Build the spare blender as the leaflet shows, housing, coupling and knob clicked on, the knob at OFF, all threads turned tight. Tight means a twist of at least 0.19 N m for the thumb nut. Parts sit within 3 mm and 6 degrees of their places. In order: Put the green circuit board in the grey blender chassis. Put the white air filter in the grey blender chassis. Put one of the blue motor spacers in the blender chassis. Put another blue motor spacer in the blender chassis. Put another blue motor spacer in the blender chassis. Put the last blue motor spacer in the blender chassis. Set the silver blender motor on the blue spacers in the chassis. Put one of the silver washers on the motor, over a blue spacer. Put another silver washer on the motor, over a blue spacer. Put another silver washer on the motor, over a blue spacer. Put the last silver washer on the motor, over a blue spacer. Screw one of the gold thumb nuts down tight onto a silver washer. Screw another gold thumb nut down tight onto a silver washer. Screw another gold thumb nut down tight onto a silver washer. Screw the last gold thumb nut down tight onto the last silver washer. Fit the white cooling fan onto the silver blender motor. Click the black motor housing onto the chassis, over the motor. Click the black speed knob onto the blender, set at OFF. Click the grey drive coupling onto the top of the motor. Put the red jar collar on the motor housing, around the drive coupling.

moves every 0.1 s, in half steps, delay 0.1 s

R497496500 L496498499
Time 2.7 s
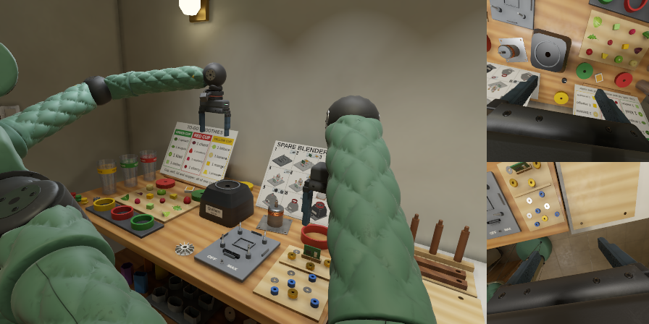C517 R546573372500600501583500444110e512573264 L473555522500600500417500556110e349518545

hold
R496498499
R496498499e501492501 Le513502499
Re501488501
Re501486501 Le514498500
Re501486501 Le513498502
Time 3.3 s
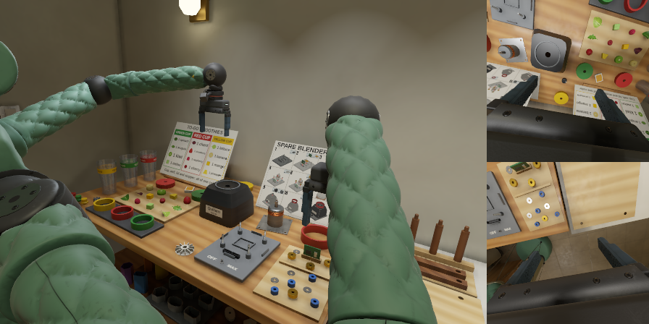C517 R546573372500600501583500444110e512572264 L473555521500600500417500556110e349517545

Re500482500 L497498500e513496502
Re499480499 Le513494502
Re499478499 Le513494502
Re497476497 Le514492503
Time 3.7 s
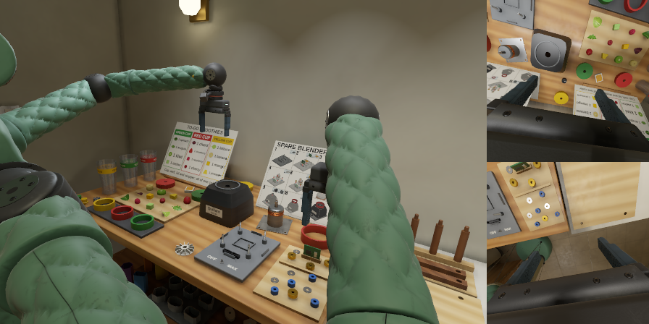C517 R546573372500600500583500444110e511570263 L473555521500600500417500556110e349516546

Re497474497 Le513490504
Re497472497 Le513488504
R497498500e497470497 Le511490503
R497498500e497468497 Le511488503
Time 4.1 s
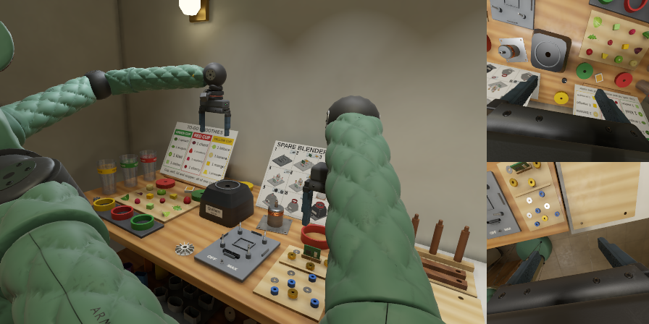C517 R546573372500600500583500444110e509565261 L473555521500600500417500556110e349512547

Re497466497 Le513486504
Re496464496 L497498500e513484504
Re496464496 Le513484504
Re497462497 Le513484504
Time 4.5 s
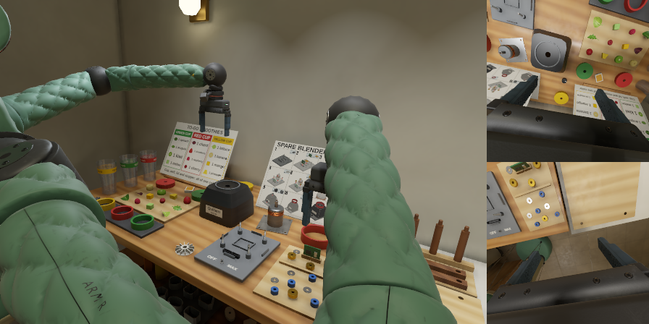C517 R547573372500600501583500444110e507559259 L473555521500600500417500556110e349508548

Re497458497 Le514482503
Re499460499 Le514484503
Re499462499 Le514484503
Re499462499 Le514484503
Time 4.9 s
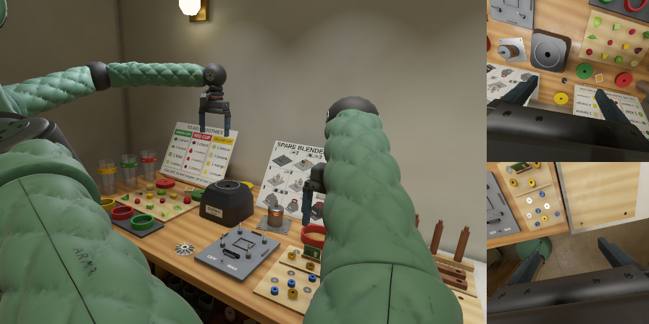C517 R546573373500600500583500444110e505552257 L473555522499600500417500556110e349504550

Re500460500 Le514484503
Re501460501 Le514484503
Re501458501 Le516482502
Re501458501 Le516482502
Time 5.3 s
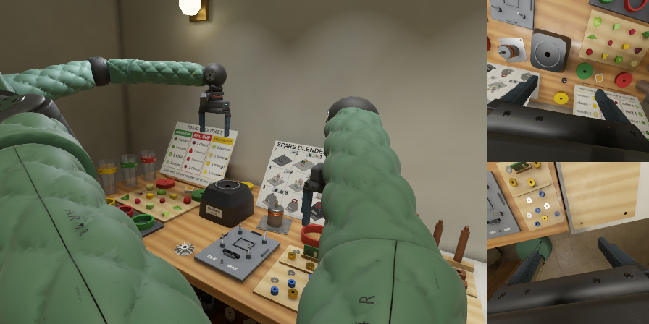C517 R546573372500600500583500444110e503544256 L473555522499600500417500556110e349499551

Re501456501 Le516482502
Re503456503 Le514482500
Re504458504 Le514486500
Re504460504 Le514486500
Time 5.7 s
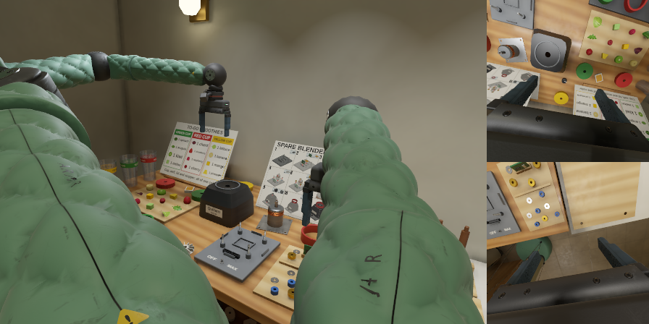C517 R546573372500600500583500444110e502536255 L473555521500600500417500556110e349494552

Re506456506 Le514484500
Re506456506 Le516484499
Re507456507 Le516484499
Re507454507 Le516484499
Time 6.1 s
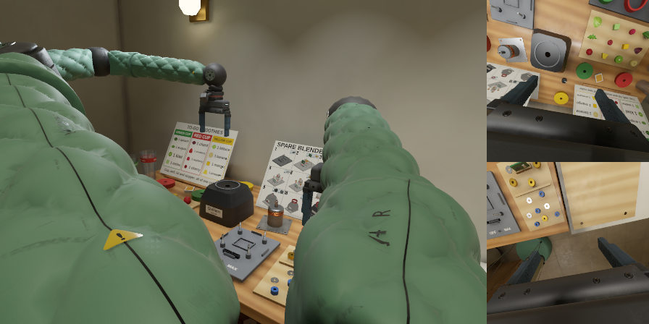C517 R546573372500600500583500444110e501529254 L473555522500600500417500556110e350489552

Re508452506 L496496499e516482499
Re510454507 Le516484499
Re511456509 Le516486499
Re511456509 Le516486499
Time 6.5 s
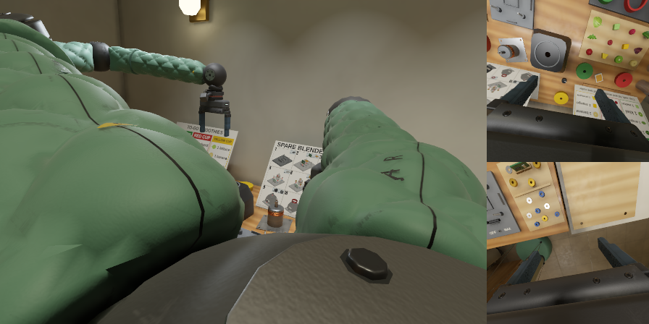C517 R546573372500600500583500444110e500520254 L473555521500600500417500556110e350485553

Re511460509 L497496500e517488497
R496494499e513464510 Le516490496
Re513468510 Le514492497
Re513472510 Le514494497
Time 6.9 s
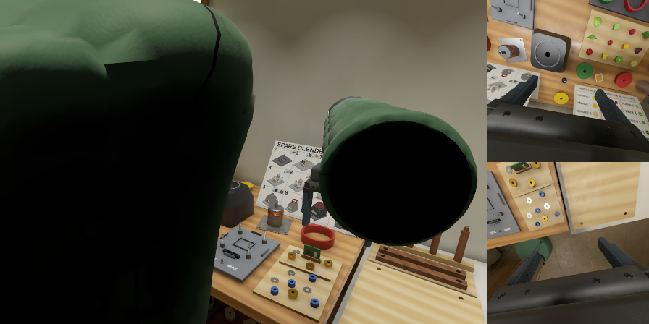C517 R546573372500600500583500444110e500512254 L473555522499600500417500556110e351481553

Re514474511 Le514494497
Re514476511 L496496499e514498497
Le516496496
R497494500e514480511 Le514498497
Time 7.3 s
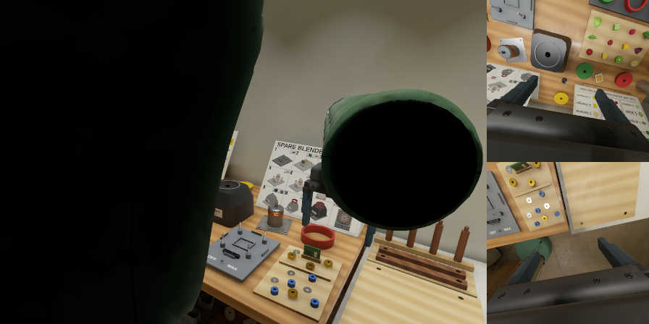C517 R546573372500600500583500444110e500508254 L473555521500600500417500556110e351479553

Re514484511
hold
hold
hold
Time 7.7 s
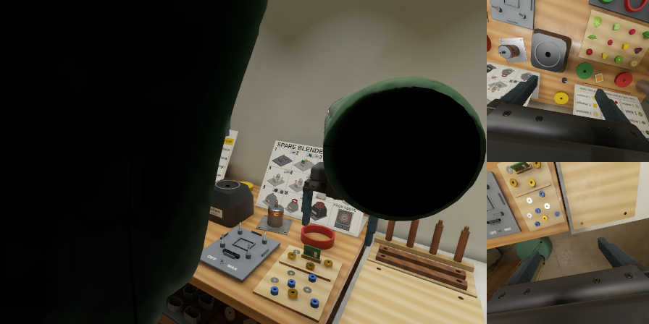C517 R546573372500600501583500444110e500506254 L473555521500600500417500556110e352478553

hold
R498502510500500500460e521502519 L491506506500498500460
R500512523500500500460e529514530 L486518514500494500460
R504524544500498500460e545518546 L476540527500490500460
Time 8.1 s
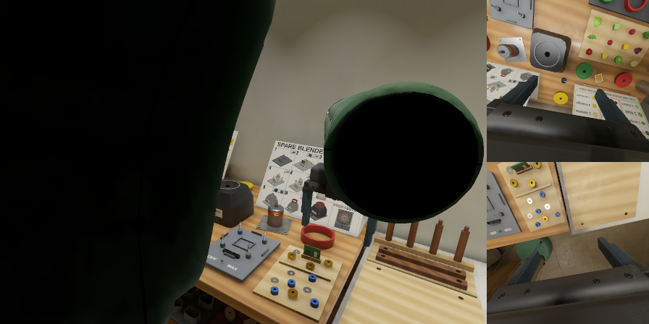C517 R547574374500600501583501444109e501507255 L472556522499600500416500555106e351478553

R506534561500498500466e564492560 L467556538500486500460
R508542576 L460570548500482500480
R508548585501498499500e592438591 L457574550500480497500
R506546581e588438598 L459572546500482497500
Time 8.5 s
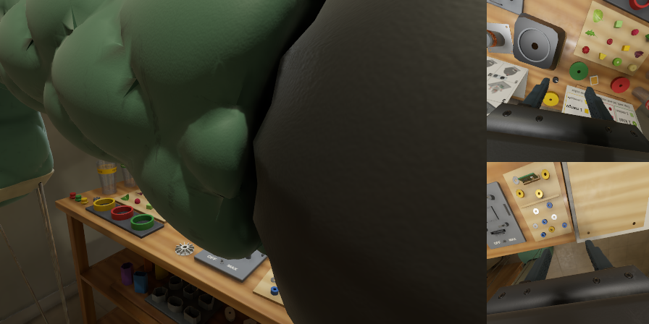C517 R549583387499600500583500445066e512506265 L466569531499600500411500545057e346484555

R506538567501498499500e577432593 L464560538500484500500
R505534557 L469552531500486500500
R505530551e575382619 L471548531501488499500
R507530552500498500500e576370638 L470550532501488499500
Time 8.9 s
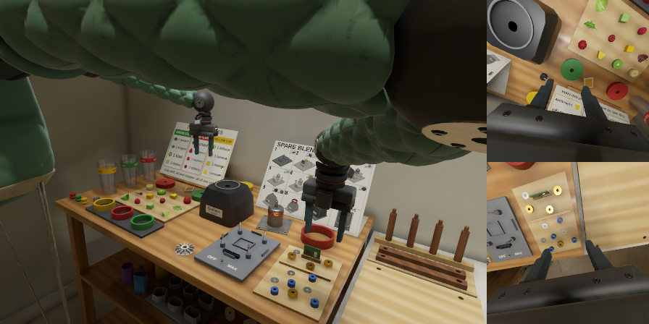C517 R551592402500600500584500446066e526494282 L459583539500600500406500535054e339491556

R504528555e568380644 L470548532500488500500
R507530558 L469556536500486500500
R505538568 L463562545500482500500
R508548579500498500500 L454578551500480500500
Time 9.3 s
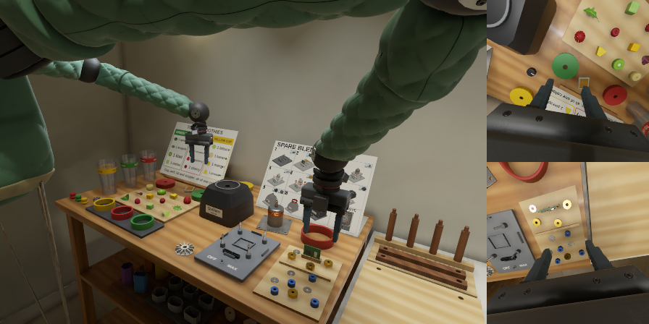C517 R553599414500600500585500447066e539473306 L454594546500600500403500526054e334496557

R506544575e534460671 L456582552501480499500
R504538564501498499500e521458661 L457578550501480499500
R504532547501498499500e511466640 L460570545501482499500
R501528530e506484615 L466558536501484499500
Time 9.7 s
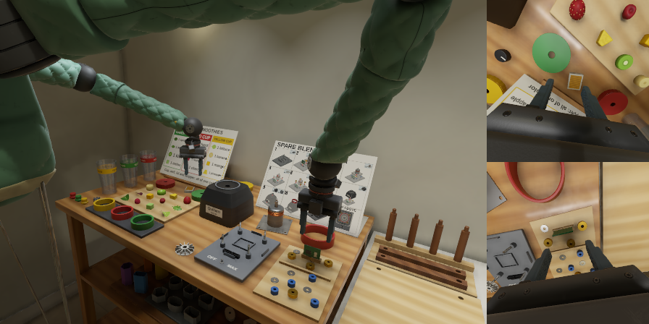C517 R555610429500600500585500448066e545462338 L445612558500600500401500511054e328505557

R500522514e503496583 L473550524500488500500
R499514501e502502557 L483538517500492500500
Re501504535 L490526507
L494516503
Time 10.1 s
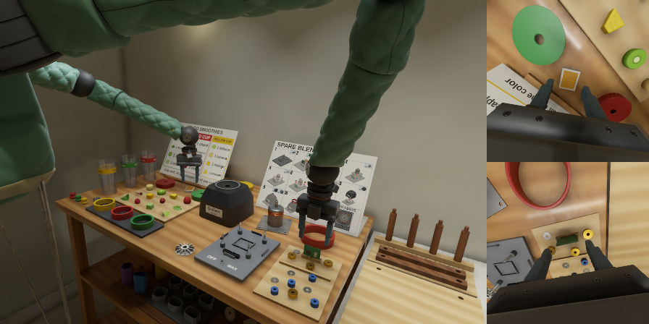C517 R555615432500600500585500448066e546458353 L441622563500600500400500504054e325511556

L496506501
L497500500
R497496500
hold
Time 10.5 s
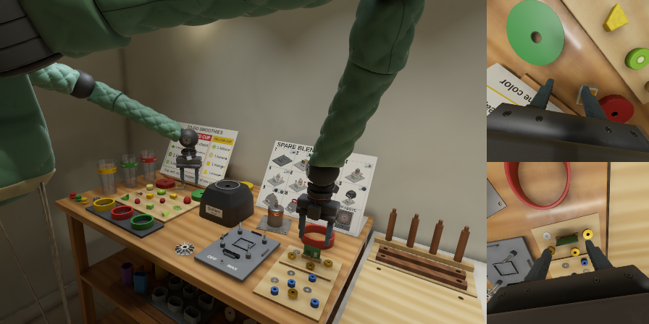C517 R555614432500600500586500448066e546458355 L440624563500600500400500504054e325512556

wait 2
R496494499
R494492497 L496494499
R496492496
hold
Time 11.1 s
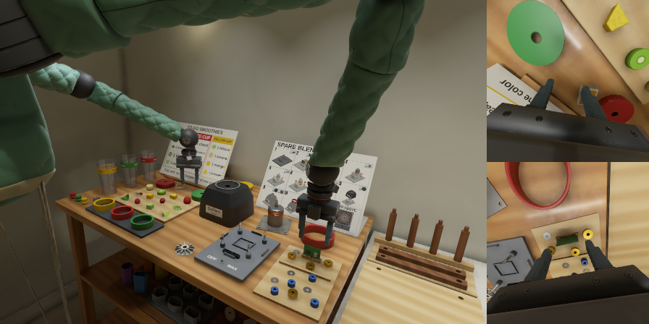C517 R555614432500600500586500448066e546458354 L440624563500600500400500504054e325512556

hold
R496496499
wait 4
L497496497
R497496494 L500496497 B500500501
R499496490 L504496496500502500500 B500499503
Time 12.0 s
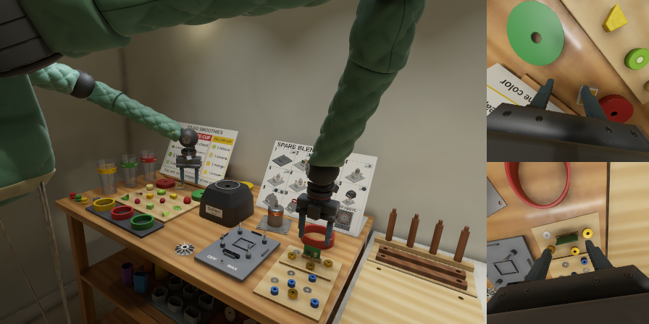C517 R555614432500600500586500448066e546458354 L440624563500600500400500504054e325512556

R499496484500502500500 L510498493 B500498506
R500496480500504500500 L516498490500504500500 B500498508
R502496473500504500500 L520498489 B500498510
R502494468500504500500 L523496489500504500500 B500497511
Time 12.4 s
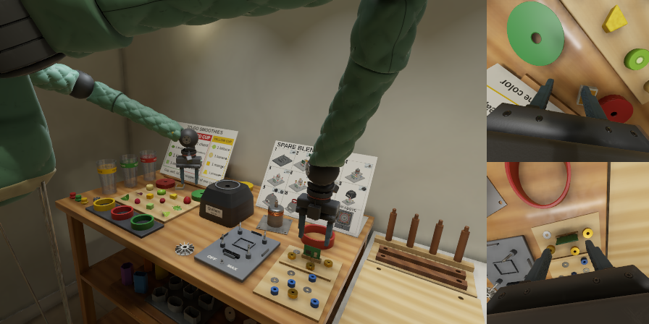C517 R555614432500600500586500448066e546458354 L440624563500600500400500504054e325513555

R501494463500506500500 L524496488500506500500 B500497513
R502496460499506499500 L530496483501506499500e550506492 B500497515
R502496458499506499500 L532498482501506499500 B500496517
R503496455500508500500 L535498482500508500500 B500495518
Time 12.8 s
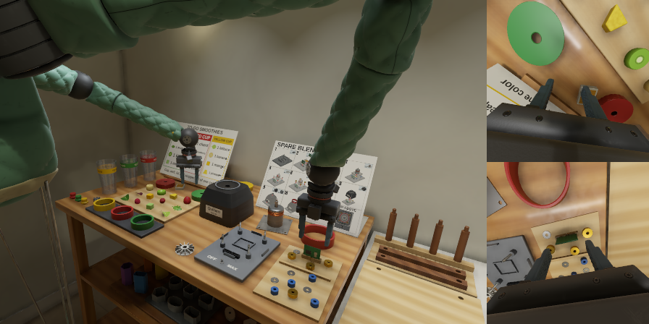C517 R555614431500600500586500448066e548458353 L440623563500600500400500504054e325513552

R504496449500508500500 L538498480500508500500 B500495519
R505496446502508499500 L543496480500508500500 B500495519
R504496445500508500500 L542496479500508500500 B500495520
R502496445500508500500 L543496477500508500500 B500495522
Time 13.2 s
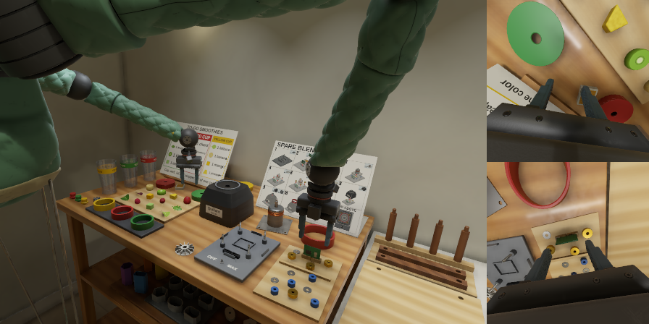C517 R555614431500600500586500448066e551458352 L441624563500600500400500504054e326513548

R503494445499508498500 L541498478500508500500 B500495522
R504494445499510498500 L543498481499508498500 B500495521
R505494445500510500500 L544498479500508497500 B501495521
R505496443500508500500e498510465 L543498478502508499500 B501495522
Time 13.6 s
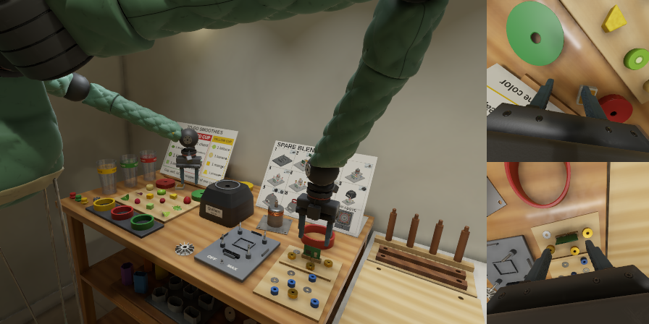C517 R555614432500600500586500448066e553459351 L440624563500600500400500504054e325515544

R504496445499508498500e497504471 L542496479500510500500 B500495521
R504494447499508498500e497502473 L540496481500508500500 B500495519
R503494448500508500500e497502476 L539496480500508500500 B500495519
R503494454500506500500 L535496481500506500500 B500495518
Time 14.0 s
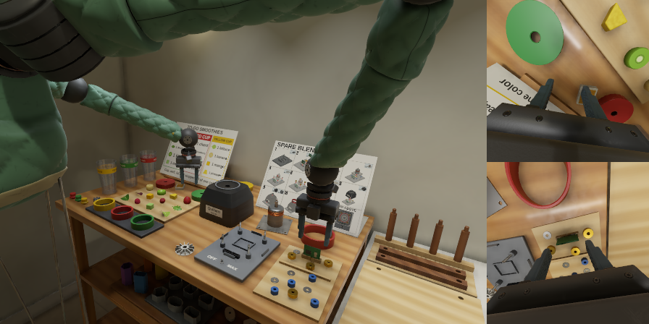C517 R555614432500600500585500448066e555459352 L440624563500600500400500504054e325516540

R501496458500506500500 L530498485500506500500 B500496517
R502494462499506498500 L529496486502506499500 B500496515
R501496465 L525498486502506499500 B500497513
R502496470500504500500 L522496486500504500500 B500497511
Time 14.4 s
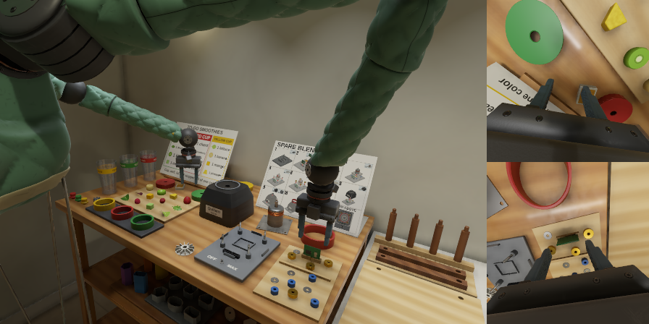C517 R555614432500600500585500448066e557455357 L440624563500600500400500503054e325517537

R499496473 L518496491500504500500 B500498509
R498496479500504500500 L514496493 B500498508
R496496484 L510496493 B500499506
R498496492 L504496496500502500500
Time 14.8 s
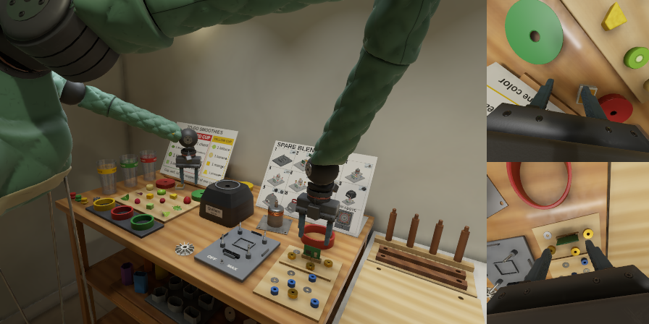C517 R555614432500600500586500448066e557452362 L440624563500600500400500503054e325518535

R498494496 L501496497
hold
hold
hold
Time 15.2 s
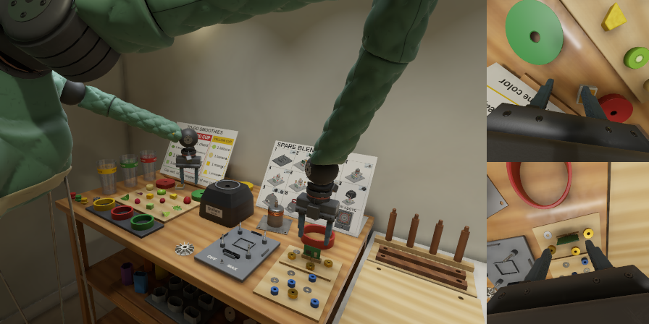C517 R554614432500600500586500448066e557451363 L440624563500600500400500504054e326518534

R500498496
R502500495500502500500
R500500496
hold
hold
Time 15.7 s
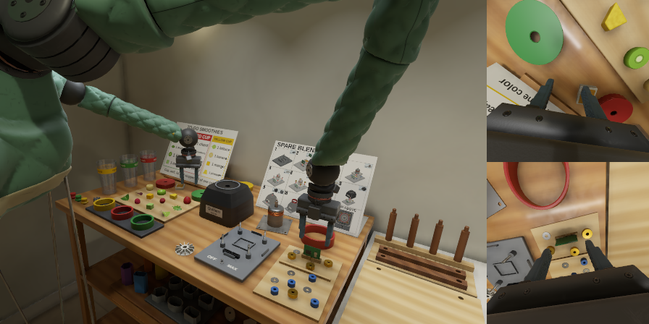C517 R555614432500600500585500448066e557452363 L440624563500600500400500504054e326518534

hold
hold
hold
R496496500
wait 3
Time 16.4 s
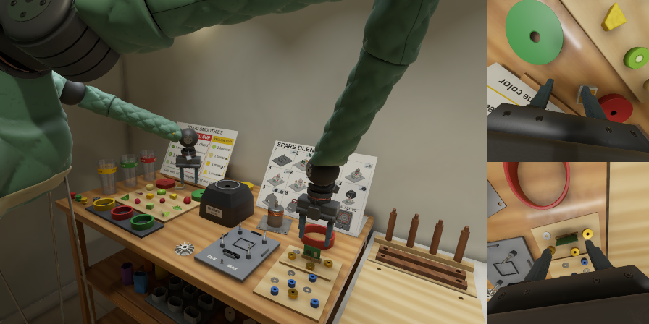C517 R555614432500600500585500448066e557452363 L440624563500600500400500504054e326518534

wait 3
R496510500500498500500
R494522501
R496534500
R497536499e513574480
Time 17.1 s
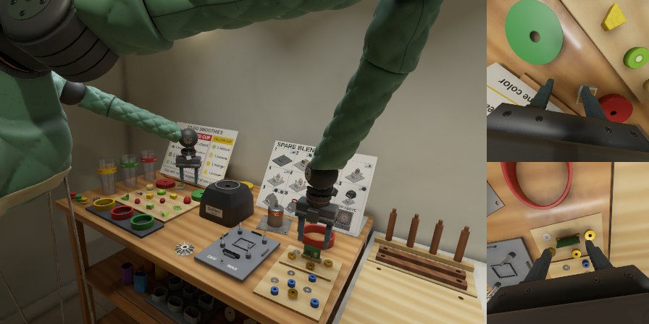C517 R554618432500600500586500448066e558456362 L440624563500600500400500504054e326518534

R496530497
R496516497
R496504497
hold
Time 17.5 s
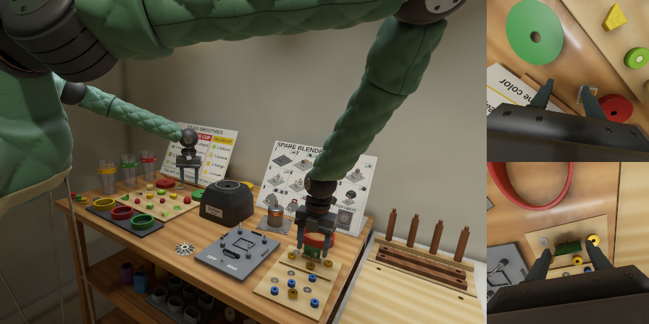C517 R555624432500600500586500448066e559464359 L440624563500600500400500504054e326518534

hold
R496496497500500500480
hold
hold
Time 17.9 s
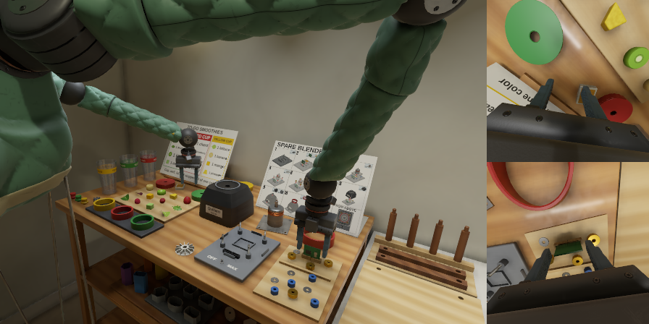C517 R554624432500600500586500448060e559465359 L440624563500600500400500504054e326518534

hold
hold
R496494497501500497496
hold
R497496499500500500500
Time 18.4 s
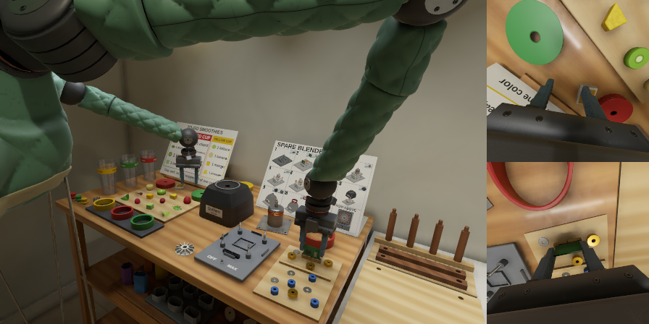C517 R555624432500600500586500448049e559465359 L440624563500600500400500504054e326518534

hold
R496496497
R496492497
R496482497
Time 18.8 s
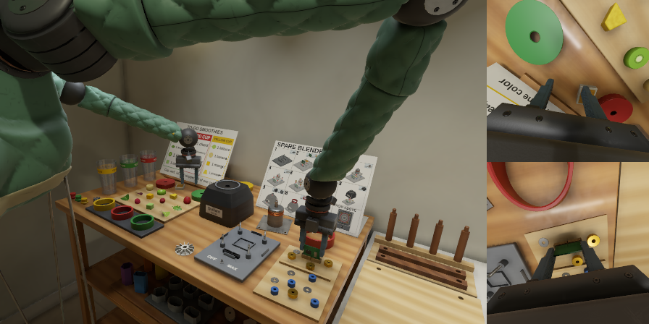C517 R555624433500600500585500448049e559465359 L440624563500600500400500504054e326518534

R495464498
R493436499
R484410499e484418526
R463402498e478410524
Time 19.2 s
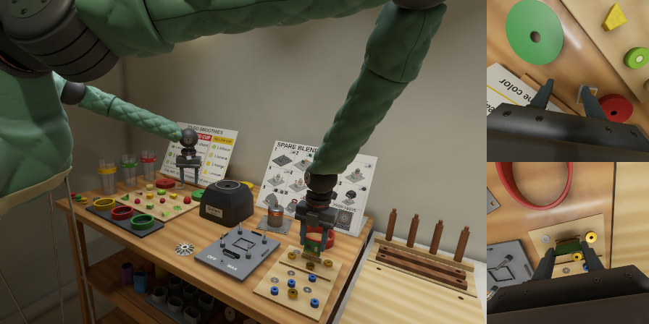C517 R554618432500600500585500448049e558457361 L440624563500600500400500504054e326518534

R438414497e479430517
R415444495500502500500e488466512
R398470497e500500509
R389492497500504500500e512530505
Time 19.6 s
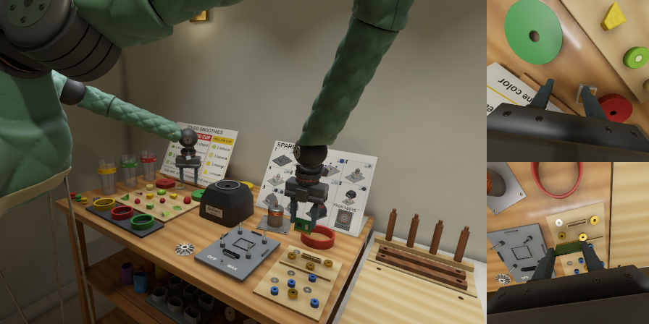C517 R543601433500600500585500448049e553437366 L439624563500600500400500504054e326518535

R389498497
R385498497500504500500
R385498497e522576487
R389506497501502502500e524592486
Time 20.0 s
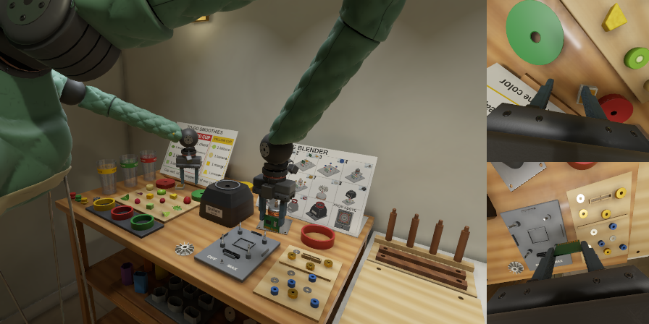C517 R520600432501600500584499446049e555444364 L440624563500600500400500504054e326518534

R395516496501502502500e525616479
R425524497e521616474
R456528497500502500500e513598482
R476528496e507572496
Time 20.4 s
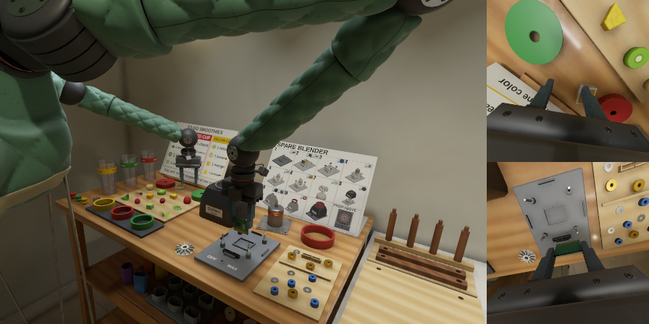C517 R500604432500600500583500444049e559464360 L440624563500600500400500504054e326518534

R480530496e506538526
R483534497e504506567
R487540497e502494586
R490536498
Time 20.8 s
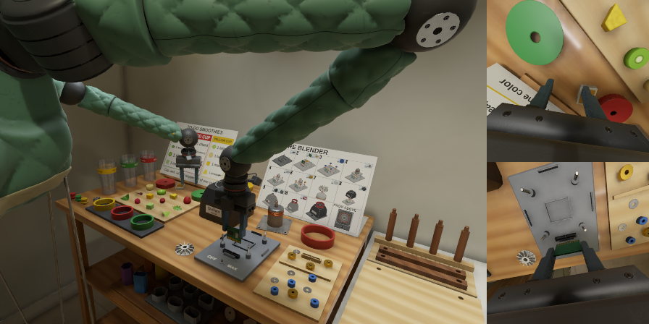C517 R496611432500600500583500444049e561474362 L440624563500600500400500504054e326518534

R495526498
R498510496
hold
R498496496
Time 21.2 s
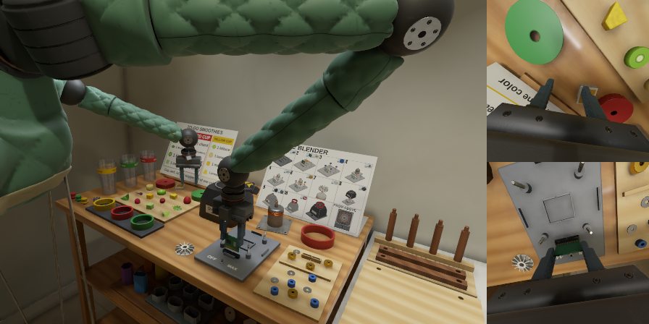C517 R495618432500600500583500444049e561475370 L440624563500600500400500504054e326518534

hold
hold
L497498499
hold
